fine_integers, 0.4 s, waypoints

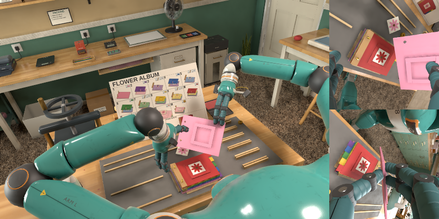R 396 -98 1099, -55 57 -61, -44 42 79, 0, tips 0 -8 145, 12 7 146, -12 7 146. L 370 87 1074, 33 -36 -87, 42 -77 48, 126, tips 0 75 145, 12 -74 146, -12 -74 146. Base. Camera -157 262 1638, 78 -23 -59, -35 -93 -10
39641,-9785,109927,9854,-23610,-11736,0,0,-814,14474,1152,690,14623,-1151,678,14615,36986,8719,107352,25706,7009,3238,12610,0,7541,14512,1151,-7389,14637,-1152,-7367,14639,0,0,0

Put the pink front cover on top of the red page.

39058,-8959,109962,9409,-23366,-12127,0,0,1335,13304,1152,-1022,13725,-1151,-1201,13621,38696,3488,110023,22935,8984,3462,12610,0,7548,14509,1152,-7321,14615,-1152,-7375,14632,-10,-18,-6
